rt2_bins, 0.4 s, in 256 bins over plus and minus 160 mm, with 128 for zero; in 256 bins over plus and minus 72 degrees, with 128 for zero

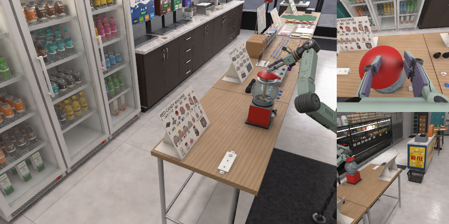R 686 -85 380, 76 5 -64, -1 -100 -9, 55. Base. Camera 502 1503 998, 43 -73 -53, -87 -50 -3

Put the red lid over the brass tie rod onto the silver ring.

0 128 129 116 128 128 128 163 128 128 128
